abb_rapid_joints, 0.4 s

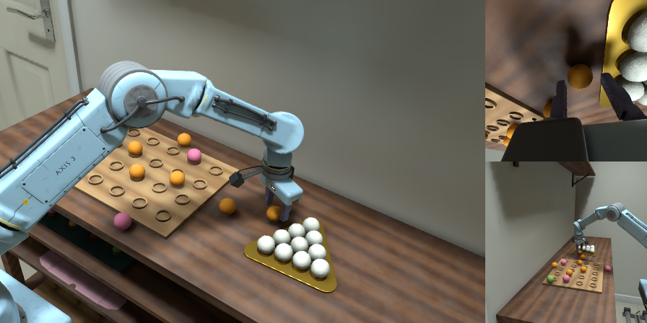R joints 19 50 -18 72 -3 71 -33, 617 -294 42, 1 0 -100, -42 -91 -1, 48. Torso joints 437. Base. Camera -147 -617 758, 71 38 -59, 52 -85 8
MoveAbsJ [18.6,50.0,-17.8,71.9,-3.4,70.9,-32.9], vmax, fine, tool0;
g_MoveTo 48.0;
Set_torso [437.4];
Set_base [0.0,0.0,0.0];

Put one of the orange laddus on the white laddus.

MoveAbsJ [18.9,50.9,-17.5,72.8,-2.4,68.6,-32.6], vmax, fine, tool0;
Set_base [0.0,0.1,0.0];
